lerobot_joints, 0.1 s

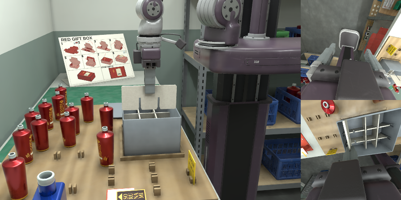R joints 73 16 17 141 6 6 11, 129 -406 1039, 1 0 -100, -100 0 -1, 3. L joints -31 35 -12 130 0 27 31, 350 13 1072, 0 0 -100, 0 -100 0, 94. Torso joints 836. Base. Camera 912 -492 1277, -94 11 -33, 11 99 0
{"right_j1.pos": 73.0, "right_j2.pos": 15.9, "right_j3.pos": 16.6, "right_j4.pos": 140.7, "right_j5.pos": 6.4, "right_j6.pos": 6.4, "right_j7.pos": 10.6, "right_grip.pos": 3, "left_j1.pos": -31.1, "left_j2.pos": 35.3, "left_j3.pos": -12.3, "left_j4.pos": 130.3, "left_j5.pos": 0.0, "left_j6.pos": 26.8, "left_j7.pos": 31.2, "left_grip.pos": 100, "t1.pos": 835.8, "forward.pos": 0.0, "left.pos": 0.0, "turn_left.pos": 0.0}

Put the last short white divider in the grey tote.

{"right_j1.pos": 76.4, "right_j2.pos": 11.9, "right_j3.pos": 22.6, "right_j4.pos": 138.7, "right_j5.pos": 2.1, "right_j6.pos": 6.7, "right_j7.pos": 11.4, "right_grip.pos": 0, "left_j1.pos": -31.2, "left_j2.pos": 35.6, "left_j3.pos": -12.3, "left_j4.pos": 130.1, "left_j5.pos": -0.2, "left_j6.pos": 26.6, "left_j7.pos": 31.4, "left_grip.pos": 100, "t1.pos": 837.3, "forward.pos": 0.0, "left.pos": 0.0, "turn_left.pos": 0.0}
